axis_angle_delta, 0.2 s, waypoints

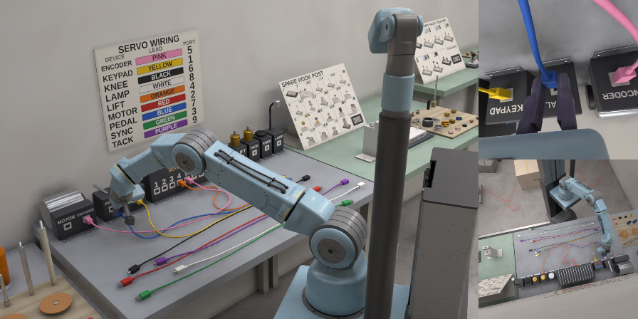R 803 -160 853, 44 -22 -87, 45 90 0, 16. Base. Camera -150 1066 1705, 36 -84 -41, -93 -38 -3

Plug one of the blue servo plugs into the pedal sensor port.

position: 0.0 0.0 0.0; rotation: 0.15 0.66 0.74 0.1; gripper: 0.0
base: 0.0 0.0 0.0
